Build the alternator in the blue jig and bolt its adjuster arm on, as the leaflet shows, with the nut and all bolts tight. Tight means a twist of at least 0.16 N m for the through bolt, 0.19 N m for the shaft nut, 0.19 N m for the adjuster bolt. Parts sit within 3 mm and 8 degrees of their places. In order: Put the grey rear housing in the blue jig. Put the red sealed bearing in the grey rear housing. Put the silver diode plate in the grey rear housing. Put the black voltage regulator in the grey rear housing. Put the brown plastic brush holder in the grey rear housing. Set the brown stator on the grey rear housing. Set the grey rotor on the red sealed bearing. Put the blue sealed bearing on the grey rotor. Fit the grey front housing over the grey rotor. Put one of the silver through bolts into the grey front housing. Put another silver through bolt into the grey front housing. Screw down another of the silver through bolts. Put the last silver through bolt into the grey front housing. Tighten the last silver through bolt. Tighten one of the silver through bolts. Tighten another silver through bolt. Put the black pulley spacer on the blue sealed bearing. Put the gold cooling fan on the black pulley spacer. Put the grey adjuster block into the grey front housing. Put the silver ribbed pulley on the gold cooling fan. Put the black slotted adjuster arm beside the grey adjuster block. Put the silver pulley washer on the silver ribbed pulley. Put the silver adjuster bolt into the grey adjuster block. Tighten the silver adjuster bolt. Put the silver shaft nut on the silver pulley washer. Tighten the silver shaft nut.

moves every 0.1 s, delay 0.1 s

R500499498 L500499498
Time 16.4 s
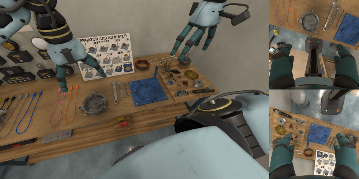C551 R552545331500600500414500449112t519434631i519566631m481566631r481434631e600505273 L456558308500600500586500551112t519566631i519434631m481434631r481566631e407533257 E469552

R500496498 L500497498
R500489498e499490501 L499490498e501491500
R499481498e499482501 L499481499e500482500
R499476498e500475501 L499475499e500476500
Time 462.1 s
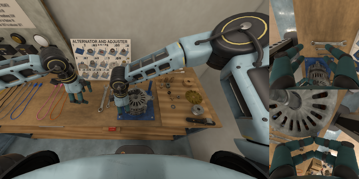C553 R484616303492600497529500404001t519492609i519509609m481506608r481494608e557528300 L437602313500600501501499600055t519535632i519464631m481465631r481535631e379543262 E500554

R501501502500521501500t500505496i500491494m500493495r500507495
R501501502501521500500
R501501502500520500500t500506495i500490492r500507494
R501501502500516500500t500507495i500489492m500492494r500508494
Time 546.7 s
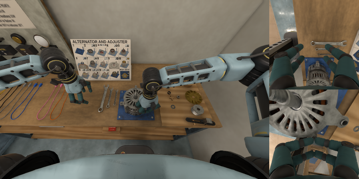C553 R518616299502600492594500533000t519492609i519509608m481506607r481494607e590542296 L437603313500600501501499600055t519535632i519464631m481465631r481535631e379543262 E500554

Ri500494496
Rt500505497i500493495m500495496r500505496
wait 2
R501501499500501500500t500506496i500491494m500494496r500506496
R501501499500504500500
R500501499500507500500i500490493m500493495r500507495
R500501499500510500500t500507495i500490492m500492494r500508494
R500501499500510500500
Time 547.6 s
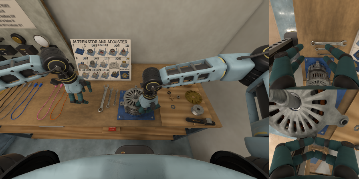C553 R517616299502600492596500529000t519492609i519509608m481506607r481494607e590542296 L437603313500600501501499600055t519535632i519464631m481465631r481535631e379543262 E500554

R500501499500508500500t500508494i500488491m500491493r500509493
R500501499500505500500
hold
Rt500509493i500487489m500490492r500510492
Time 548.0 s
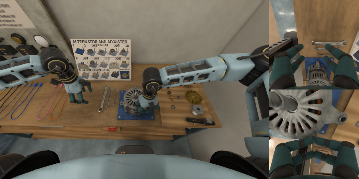C553 R517616299502600492598500521001t519492609i519509609m481505607r481495607e590542296 L437603313500600501501499600055t519535632i519464631m481465631r481535631e379543263 E500554

hold
Rt500510493i500486489m500489491r500511491
Rt500510492i500485487m500489490r500511490
R501501499500502500500
R501501499500503500500t500511491i500484486m500488489r500512489
R500501499500506500500
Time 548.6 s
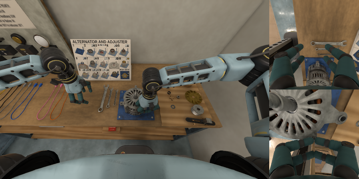C553 R517616299501600492598500520001t519492609i519509609m481505607r481495607e590542296 L437603313500600501501499600055t519535632i519464631m481465631r481535631e379543262 E500554

R500501499499509500500
R499501499499512500500t500512490i500483485m500487488r500513488
R499501499500513500500
R499501499500513500500i500482483m500486487r500514487
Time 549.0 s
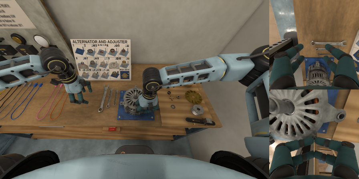C553 R516616299501600491599500511001t519492609i519509609m481505607r481495607e590542296 L437603313500600501501499600055t519535632i519464631m481465631r481535631e379543263 E500554

R500501499500510500500
R500501499500507500500t500513489i500481482m500485486r500515486
hold
Rt500514488i500480481m500484485r500516485
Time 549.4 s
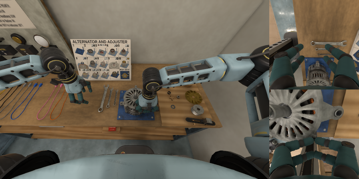C553 R516616299500600492600500500001t519492609i519509609m481505607r481495607e590542296 L437603313500600501501499600055t519535632i519464631m481465631r481535631e379543262 E500554

Rt500514487i500480479m500484484r500516484
hold
Rt500515486i500479478m500483483r500517483
hold
R502501499499498500500
R502501499499495500500
R503501499500491500500
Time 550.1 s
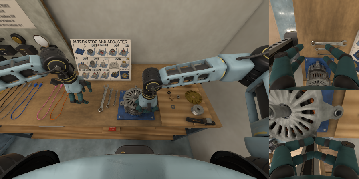C553 R516616299500600492600500501001t519492609i519509609m481505607r481495607e590542296 L437603313500600501501499600055t519535632i519464631m481465631r481535631e379543262 E500554

R503501499500488500500
R504501499500486500500
R504501499500485500500
R503501499500487500500
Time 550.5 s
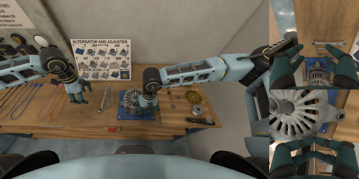C553 R517616299501600492599500514001t519492609i519509609m481505607r481495607e590542296 L437603313500600501501499600055t519535632i519464631m481465631r481535631e379543262 E500554

R503501499500489500500
hold
R502501499500496500500
hold
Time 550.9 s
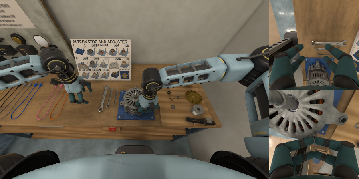C553 R517616299502600492597500525001t519492609i519509609m481505607r481495607e590542296 L437603313500600501501499600055t519535632i519464631m481465631r481535631e379543262 E500554

hold
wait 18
R501501499499502500500
R501501499499504500500
R500501499499507500500e500497500
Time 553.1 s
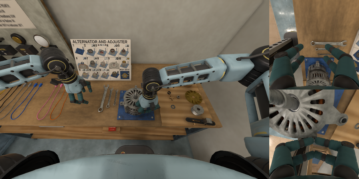C553 R517616299502600492597500526000t519492608i519509609m481505607r481495607e590542296 L437603313500600501501499600055t519535632i519464631m481465631r481535631e379543262 E500554

R500501499500510500500
R500501499500510500500
R500501499500508500500
R500501499500506500500
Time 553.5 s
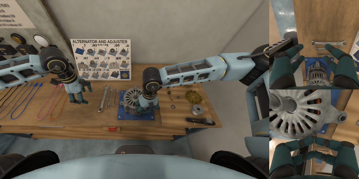C553 R517616299501600492598500518001t519492609i519509609m481505607r481495607e590541296 L437603313500600501501499600055t519535632i519464631m481465631r481535631e379543263 E500554

hold
R501501499
hold
hold
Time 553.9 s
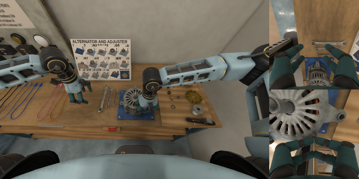C553 R517616299501600492599500513001t519492609i519509609m481505607r481495607e589541296 L437603313500600501501499600055t519535632i519464631m481465631r481535631e379543262 E500554

R501501499499503500500
R500501499499506500500
R500501499500509500500
R500501499500509500500
R500501499500507500500
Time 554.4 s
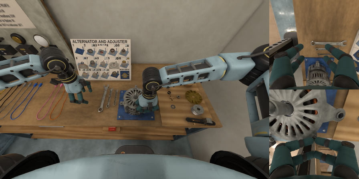C553 R516616299500600492600500508001t519492609i519509609m481505607r481495607e590541296 L437603313500600501501499600055t519535632i519464631m481465631r481535631e379543262 E500554

hold
hold
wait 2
Rt500508494i500487490m500490492r500510492
Rt500499500i500499500m500500501r500500499
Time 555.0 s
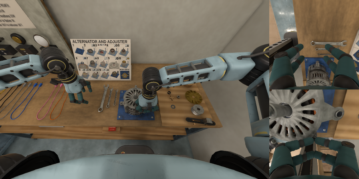C553 R516616299500600492600500503001t519492609i519509609m481505607r481495607e589541296 L437603313500600501501499600055t519535632i519464631m481465631r481535631e379543262 E500554

Rt500498500i500502500m500502500r500498500
Rt500495500i500505500m500504500r500496500
Rm500504499r500497499
hold
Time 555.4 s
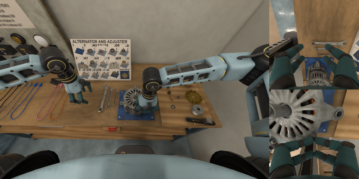C553 R516616299500600492600500503004t519490608i519510609m481507608r481493607e589541296 L437602313500600501501499600055t519535632i519464631m481465631r481535631e379543262 E500554

Ri500501500m500504500r500496500
Rm500503501r500496501
R501496498m500503501r500497502
R501489499m500502501r500498502
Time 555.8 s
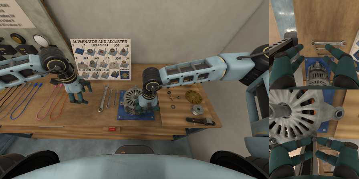C553 R516616299500600491600500503011t519487609i519514609m481511607r481489607e589541296 L437602313500600501501499600055t519535632i519464631m481465631r481535631e379543262 E500554

R500480502500504500500m500502501
R499472508500512500500m500501501
R496468518500526500500
R491467531500542500500
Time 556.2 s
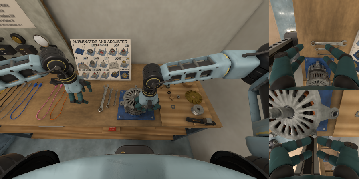C553 R516611300500600491600500498011t519487609i519514609m481513608r481487609e590539296 L437602313500600501501499600055t519535632i519464631m481465631r481535631e379543262 E500554

R487473542500556500500
R483482549500566500500e484489505
R480492553500570500500e477492508
R477497554500572500500e470494510
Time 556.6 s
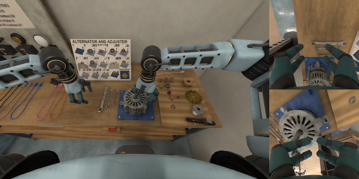C553 R512602312495600492584500445011t519487609i519514609m481513609r481487609e587535296 L437602313500600501501499600055t519535632i519464631m481465631r481535631e379543262 E500554

R474502553501571500500
R473506550501570500500
R476514543502561500500
R481523533502547500500
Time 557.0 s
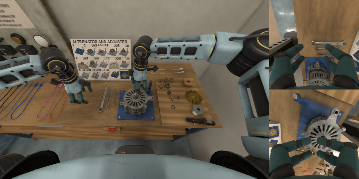C554 R504602330492600497518498402011t519487609i519514609m481513609r481487609e577534299 L437603313500600501501499600055t519535632i519464631m481465631r481535631e379543262 E500554

R488529521502531501500
R495528510
R499522503
hold
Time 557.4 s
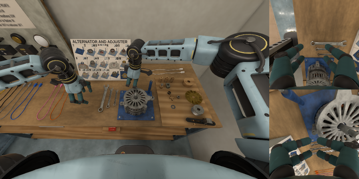C554 R499610339492600501474499403011t519487609i519513609m481513609r481487609e569538302 L437603313500600501501499600055t519535632i519464631m481465631r481535631e379543262 E500554

hold
hold
hold
R501500499500500500500
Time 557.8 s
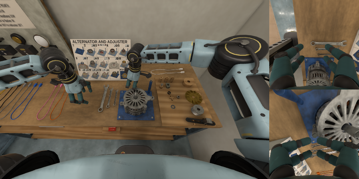C554 R498613339491600502473500404011t519487609i519513609m481513609r481487609e568539302 L437603313500600501501499600055t519535632i519464631m481465631r481535631e379543262 E500554

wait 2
R501501499
R501502499
R501505498
R501507498
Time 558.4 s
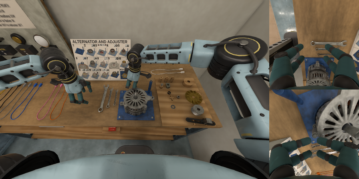C554 R498614340491600502473500404011t519487609i519513609m481513609r481487609e568540302 L437603313500600501501499600055t519535632i519464631m481465631r481535631e379543262 E500554

R502507498
R502505498
hold
R501501498
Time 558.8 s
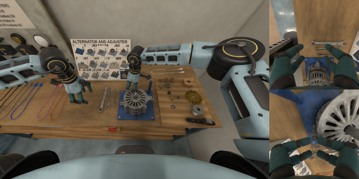C554 R499616339491600502473500404011t519487609i519513609m481513609r481487609e568541302 L437603313500600501501499600055t519535632i519464631m481465631r481535631e379543262 E500554

hold
hold
Rt500505500i500495500m500495500r500505500
hold
Ri500495500m500495500r500505500
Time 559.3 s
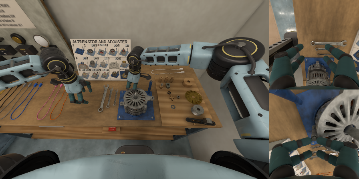C554 R499617339491600502473500404007t519489609i519512609m481512609r481489609e568541302 L437603313500600501501499600055t519535632i519464631m481465631r481535631e379543262 E500554

Rt500501500i500501500m500495500r500505500
Rt500499500i500501500m500495500r500505500
Rt500503498i500495496m500497497r500504497
Ri500494497m500498497
Rm500498497
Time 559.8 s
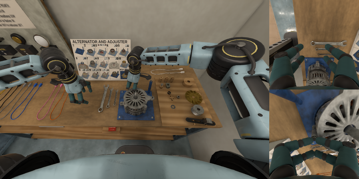C554 R499616339491600502473500404002t519491608i519509608m481507609r481494609e568541302 L437603313500600501501499600055t519535632i519464631m481465631r481535631e379543262 E500554

hold
Rt500503499m500497498r500503498
Ri500495498m500496498
Rt500503498i500495497m500496497r500504497
R501501500500505500500
R502501502500515500500t500504497i500493496m500495496r500505496
R503501504500528500500
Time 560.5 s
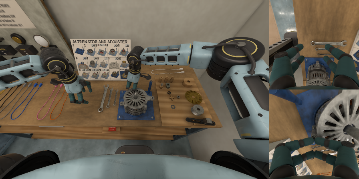C553 R499616339492600502471500404001t519492608i519508608m481506607r481494608e568541302 L437603313500600501501499600055t519535632i519464631m481465631r481535631e379543262 E500554

R504501505500541500500t500505497i500492496m500494496r500506496
R505501506501549500500
R507501506501554500500t500506496i500491494m500493495r500507495
R508501505501555500500e494491499
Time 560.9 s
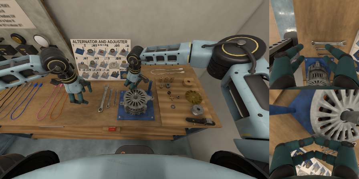C553 R500616341494600506432500427000t519492608i519508608m481506607r481495607e567539302 L437603313500600501501499600055t519535632i519464631m481465631r481535631e379543262 E500554

R509501504500555500500t500507495i500490493m500492494r500508494e494491499
R509501503500555500500e494490498
R510501501500556500500t500508494i500489492m500491493r500509493e495493499
R509501500501551500500e496494499
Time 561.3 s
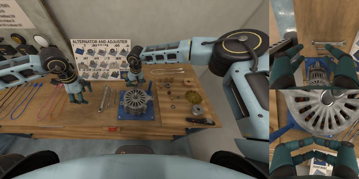C553 R502616343499600508402500480000t519492608i519508608m481506607r481495607e566536302 L437603313500600501501499600055t519535632i519464631m481465631r481535631e379543262 E500554

R507502497500542500500i500488491m500490492r500510492e493490498
R505502496500532500500e475467491
R504501498501521500500t500509493i500487490m500489491r500511491e473466490
Re479475492
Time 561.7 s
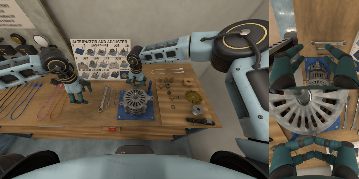C554 R504616342502600507403500526000t519492608i519508608m481505607r481495607e563531301 L436603313500600500501500600055t519535632i519464631m481465631r481535631e379543262 E500554

Rt500510493i500486490m500488490r500512490
hold
Rt500511491i500485488m500487489r500513488
Rr500513489
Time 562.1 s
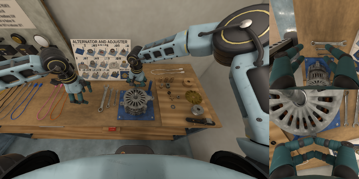C553 R505616343503600508405500532000t519492608i519508608m481505607r481495607e558525299 L437603313500600501501499600055t519535632i519464631m481465631r481535631e379543262 E500554

Rt500505496i500492495m500494495r500506495
Rt500499500i500501500m500501500r500499500
Rt500497500i500503500m500503500r500497500
Rt500495500i500505500m500504500r500496500
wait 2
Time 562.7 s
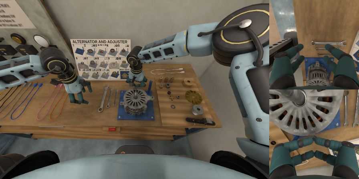C553 R505617342503600508405500532004t519489608i519510608m481508607r481492608e558525299 L437603313500600501501499600055t519535632i519464631m481465631r481535631e379543262 E500554

Rm500503501r500496501
Rm500503501r500496501
R500499500500493500500m500503501
R499498500500483500500t500500501i500501501
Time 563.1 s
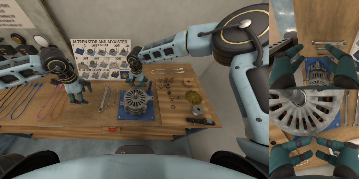C554 R505617342503600509405500532010t519486608i519513608m481511608r481488608e558525299 L437603313500600501501499600055t519535632i519464631m481465631r481535631e379543262 E500554

R496498501500466500500m500502501r500499501
R492498500500448500500
R490499498500435500500
R489499496500429500500
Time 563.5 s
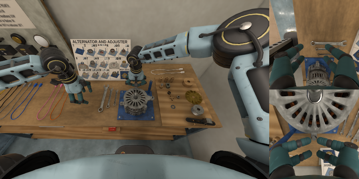C554 R503616343500600509400500491011t519486609i519514609m481513609r481487609e560526299 L437603313500600501501499600055t519535632i519464631m481465631r481535631e379543262 E500554

R490499494500426501500
R491499491500425500500
R494500489500425500500
R497500487500426500500
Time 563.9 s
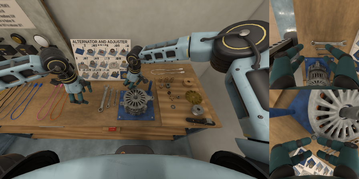C554 R499616341494600505440500420011t519486609i519514609m481514609r481487609e563532301 L437603313500600501501499600055t519535632i519464631m481465631r481535631e379543262 E500554

R499501488500434501500
R501501490500446501500
R502501493500463501500
R502500496500480500500
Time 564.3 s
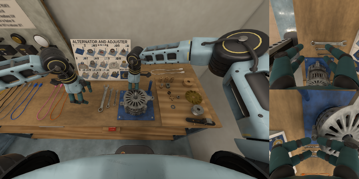C554 R498617337491600499508500400011t519486609i519514609m481514609r481487609e566536302 L437603313500600501501499600055t519535632i519464631m481465631r481535631e379543262 E500554

hold
hold
hold
hold
